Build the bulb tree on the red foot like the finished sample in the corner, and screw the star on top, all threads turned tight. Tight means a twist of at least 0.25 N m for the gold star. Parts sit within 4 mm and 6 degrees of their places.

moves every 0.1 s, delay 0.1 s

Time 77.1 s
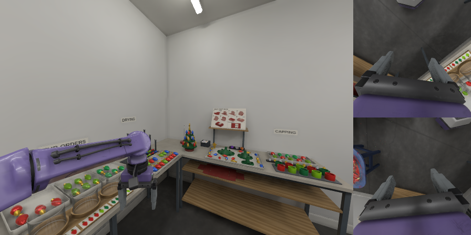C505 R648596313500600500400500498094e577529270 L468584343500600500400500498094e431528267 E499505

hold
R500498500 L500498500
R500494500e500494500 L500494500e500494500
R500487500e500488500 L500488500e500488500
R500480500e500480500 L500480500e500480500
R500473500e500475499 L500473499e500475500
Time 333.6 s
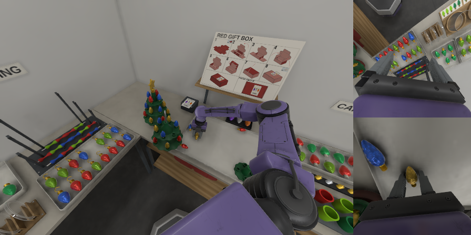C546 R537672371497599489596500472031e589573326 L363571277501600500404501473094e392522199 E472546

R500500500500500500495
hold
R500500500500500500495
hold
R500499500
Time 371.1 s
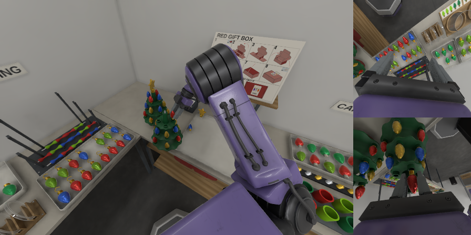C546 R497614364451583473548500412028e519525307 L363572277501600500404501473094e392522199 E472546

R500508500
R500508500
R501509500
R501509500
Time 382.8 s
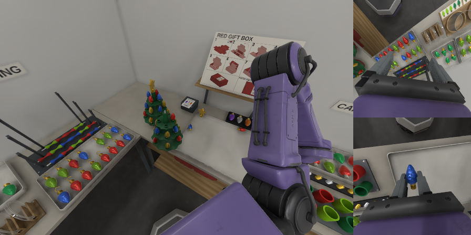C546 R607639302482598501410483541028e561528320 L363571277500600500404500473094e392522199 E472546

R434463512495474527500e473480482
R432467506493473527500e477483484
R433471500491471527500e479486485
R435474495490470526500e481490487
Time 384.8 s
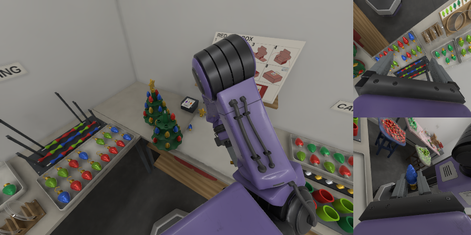C546 R562610297539534415463421451028e521521303 L363571277500600500404500473094e392522199 E472546

R505495535502458491500e499493489
R501496539504458491500e501493490
R497496543506458492500e502493492
R493496546508459492500e500494492
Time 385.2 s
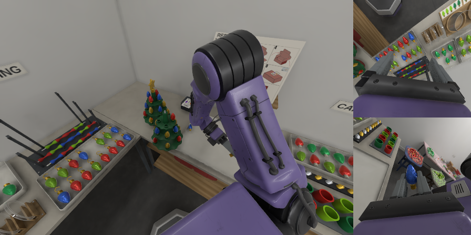C546 R563609307571531437478425438028e521519301 L363571277501600500404501473094e392522199 E472546

R488496548510459493500e500495493
R483497550512459494500e498496492
R477497550513460495500e495497490
R472498550514460497500e498498494
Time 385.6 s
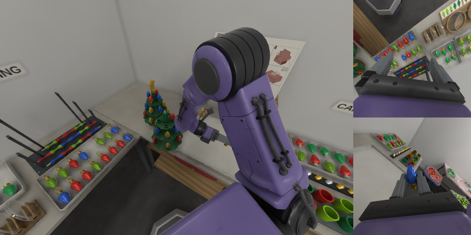C546 R559608323594529482506434425028e521517298 L363571277501600500404500473094e392522199 E472546

R467498549515461498500e495499493
R462498548516461499500e498499497
R457499546517461501500e497500497
R451499543517462503500e496501497
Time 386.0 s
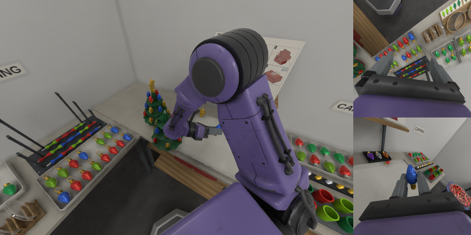C546 R548607338593526525536446424028e520517296 L363571277501600500404500473094e392522199 E472546

R446499539518462504500e498502501
R443499535518463505500e494504500
R440500531518463507500e496505504
R437500528517464508500e494507505
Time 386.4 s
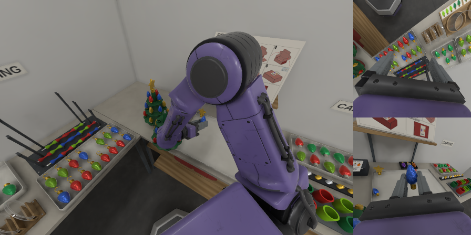C546 R533606349578522559563460433028e519517296 L363571277501600500404501473094e392522199 E472546

R435501522516464510500e492508505
R432501517516464511500e493510508
R431502511516464512500e491512508
R431502506515465513500e492515513
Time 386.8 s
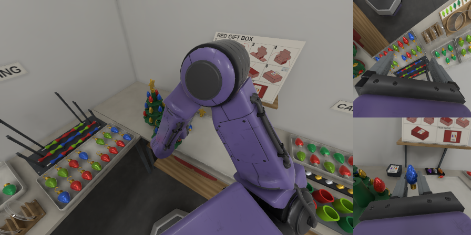C546 R511607356543514589589480460028e516521298 L363571277501600500404500473094e392522199 E472546

R436503502514467513500e492517515
R442504498512471512500e494518518
R455506497509477510500e493517514
R467507496506483507500e492514509
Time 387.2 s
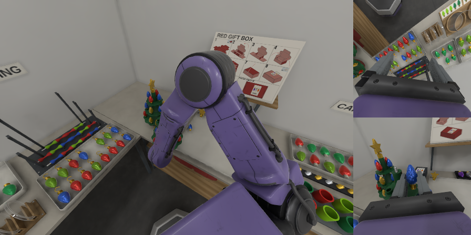C546 R492608356512505599599496488028e514526303 L363571277501600500404501473094e392522199 E472546

R481507497504489505500
R491506498
hold
hold
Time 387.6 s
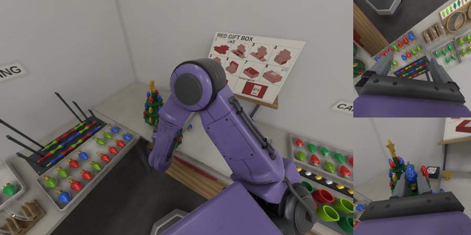C546 R487609356502502600600500498028e512528304 L363571277501600500404501473094e392522199 E472546

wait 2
R500500500500500499500
R500502500500500498500e502503504
R500504500500500497500e503505508
R500506500500500497500e503508510
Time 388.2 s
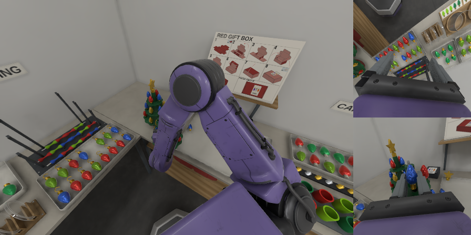C546 R487610356502502600600499498028e512529304 L363571277501600500404501473094e392522199 E472546

R500507500e501508509
R500508500e500508508
R501508499e499508507
R501508499
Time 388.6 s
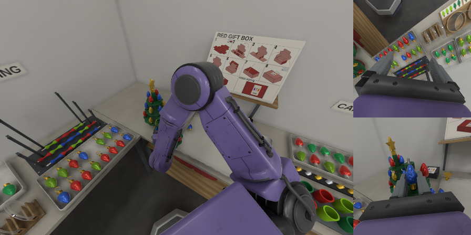C546 R487612356502502600600497498028e512532307 L363571277501600500404501473094e392522199 E472546

R501508500
R501510500
R500500500499500500500
R500500500
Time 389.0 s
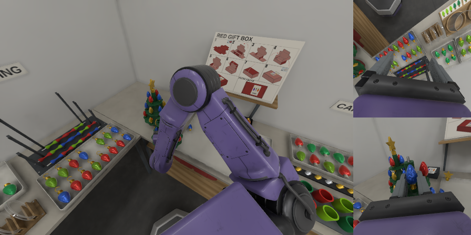C546 R487613356502500600600498498028e511533308 L363571277500600500404501473094e392522200 E472546

hold
hold
hold
hold
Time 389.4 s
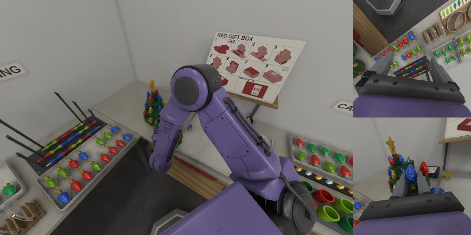C546 R487612356502502600600497498028e512532307 L363571277501600500404501473094e392522199 E472546

hold
R501496499499500500500
R501492499
R501491499
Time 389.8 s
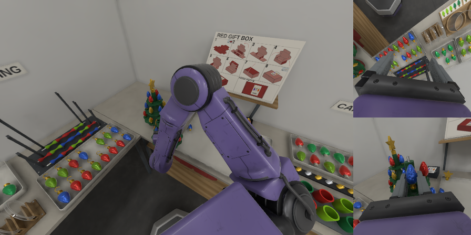C546 R487612356502502600600497498028e512532307 L363571277501600500404501473094e392522199 E472546

hold
hold
R500499500
hold
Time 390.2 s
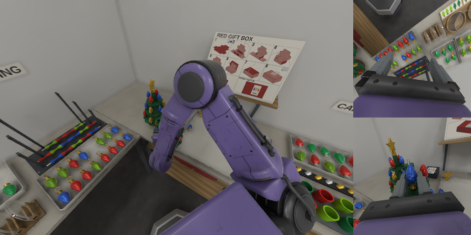C546 R487610355502502600600497498028e514530307 L363571277501600500404501473094e392522199 E472546

hold
hold
hold
hold
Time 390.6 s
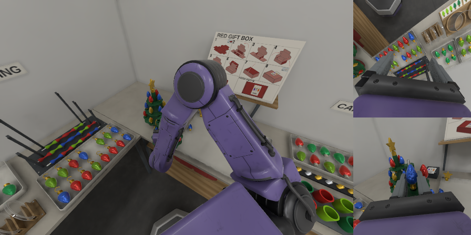C546 R487610355502502600600497498028e514530307 L363571277501600500404501473094e392522199 E472546

hold
R501500500500500499500
R502501500
R503502500501501498500
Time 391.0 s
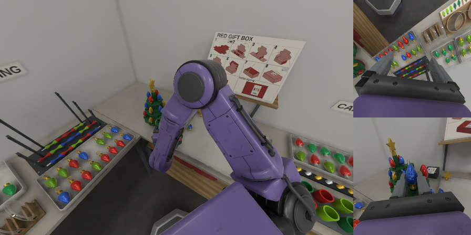C546 R487610355502502600600497498028e514530307 L363571277501600500404501473094e392522199 E472546

R502505500
R501507500
R501508500500500500500
R500508500
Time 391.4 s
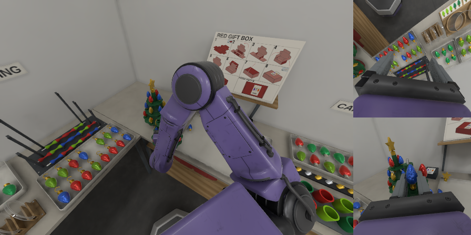C546 R488612355503501600600495497028e512531306 L363571277501600500404501473094e392522199 E472546

R500508500
R500508500e497507504
R501510499
R501500500
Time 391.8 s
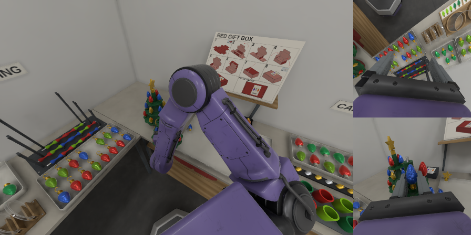C546 R487613356502500600600496498028e511533307 L363571277500600500404501473094e392522200 E472546

hold
hold
hold
hold
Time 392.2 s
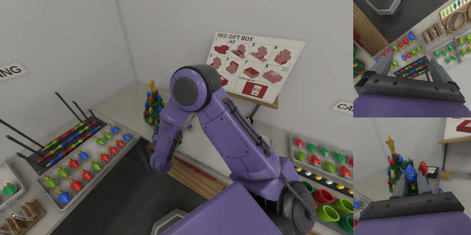C546 R488613355502502600600496498028e512532307 L363572277501600500404501473094e392522199 E472546

hold
R500495499
R500491499
R500490499
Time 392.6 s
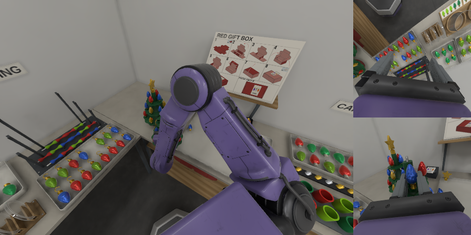C546 R488612355502502600600496498028e512531307 L363571277501600500404501473094e393522199 E472546

hold
hold
hold
hold
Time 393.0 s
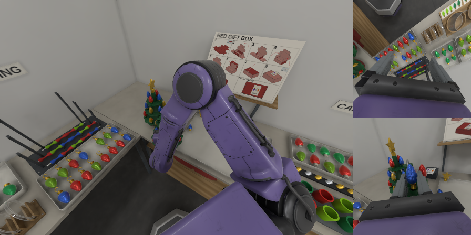C546 R488610355502502600600496498028e513530306 L363571277501600500404501473094e392522199 E472546

hold
hold
hold
hold
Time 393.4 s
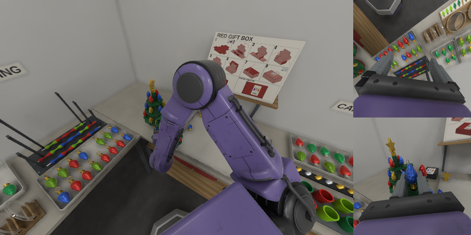C546 R488610355502502600600496498028e513530306 L363571277501600500404501473094e392522199 E472546

R500501500500499502500
R500503500500499503500
R500505500
R501507500500500502500
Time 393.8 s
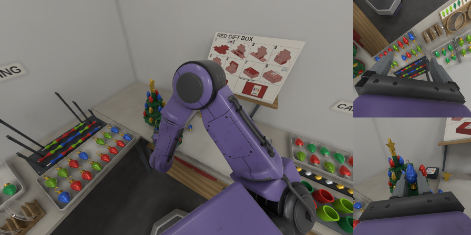C546 R488610355502502600600498498028e513530306 L363571277501600500404501473094e392522199 E472546

R500508500
R500508500
R500508500
R500508500e498508505
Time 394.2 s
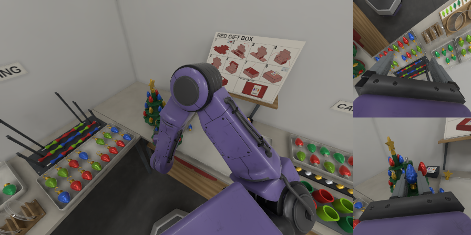C546 R488613355502502600600499498028e511532306 L363571277501600500404501473094e392522199 E472546

R501509500e499509506
R500500500500500500500e500500500
R501500500498500500500e501497498
hold
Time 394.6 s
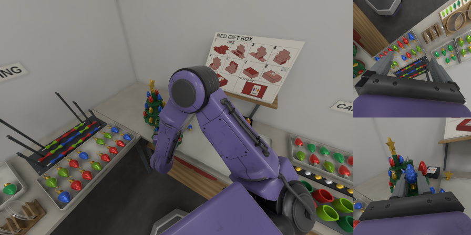C546 R487613356502500600600499498028e511533307 L363571277501600500404501473094e392522199 E472546

hold
hold
hold
hold
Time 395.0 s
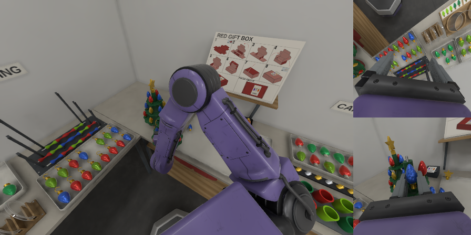C546 R488613355502502600600499498028e511532306 L363572277501600500404501473094e392522199 E472546

R501496499
R501492498
R501491498
R500493499500501500500
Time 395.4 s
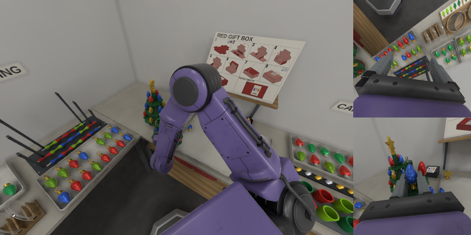C546 R488612355502502600600499498028e512531306 L363572277501600500404501473094e392522199 E472546

hold
hold
hold
hold
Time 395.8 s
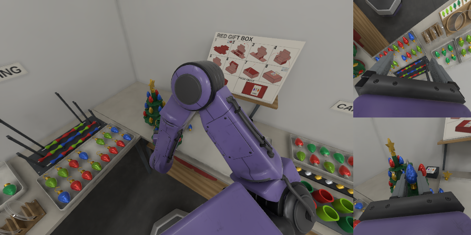C546 R488611355502502600600499498028e512530306 L363572277501600500404501473094e392522199 E472546

hold
hold
hold
hold
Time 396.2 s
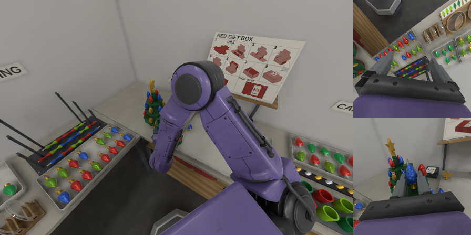C546 R488611355502502600600499498028e512530306 L363572277501600500404501473094e392522199 E472546

hold
hold
hold
hold
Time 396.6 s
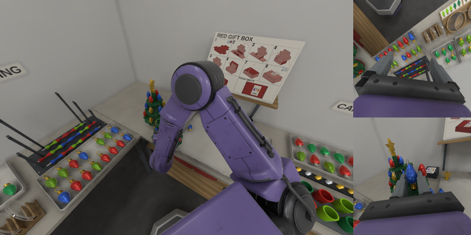C546 R488611355502502600600499498028e512530306 L363572277501600500404501473094e392522199 E472546

hold
hold
R500498501504500500500e498506503
R500497501510499500500e492512504
R500497502516500501500e483521502
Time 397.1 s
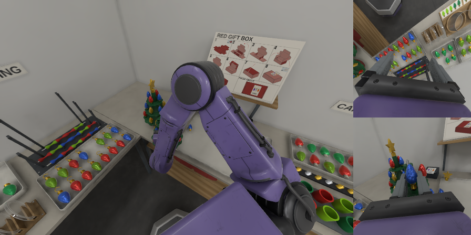C546 R488610355502499600600499498028e512531306 L363572277501600500404501473094e392522199 E472546

R500497503519499501500e476526498
R499499503519499501500e473527494
R499499502516499501500
R499500500511499501500e482517493
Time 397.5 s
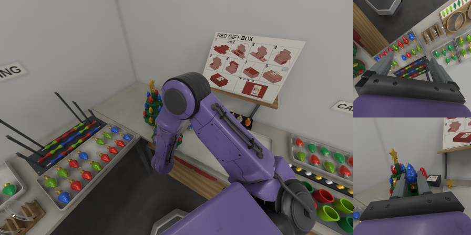C546 R488609356502480598600500498028e505539305 L363571277501600500404501473094e392522199 E472546

hold
hold
hold
hold
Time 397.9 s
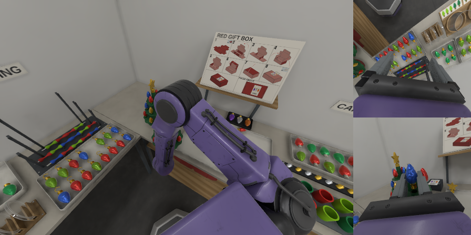C546 R487610356501475597600501499028e502541304 L363572277501600500404501473094e392522199 E472546

hold
R500501500500501500500
R500503500e501505504
R500505500e501507506
R500507500e502509508
R500508500e501509507
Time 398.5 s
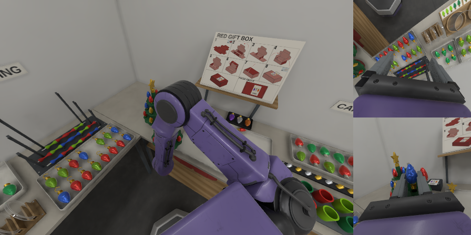C546 R487610356502475597600501498028e502542306 L363572277501600500404501473094e392522199 E472546

R500508500e500509505
R500508500e498509503
R500508500e497508502
R500508500e496507500
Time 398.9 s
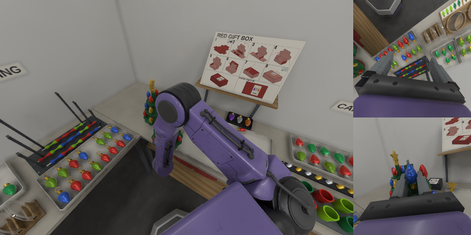C546 R487613356502475597600501498028e502544307 L363571277501600500404501473094e392522199 E472546

R500508499500500500500e496508500
hold
hold
hold
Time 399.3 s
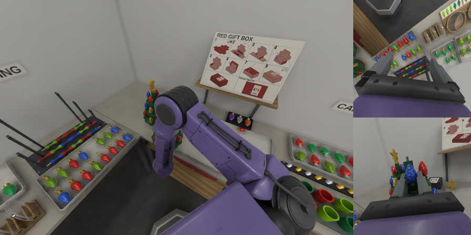C546 R487615356502474597600501498028e501547307 L363572277501600500404501473094e392522199 E472546

hold
hold
hold
hold
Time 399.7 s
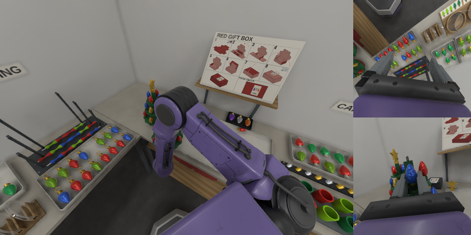C546 R487615356502474597600501498028e501547307 L363572277501600500404501473094e392522199 E472546

hold
hold
R501501500500500500512
hold
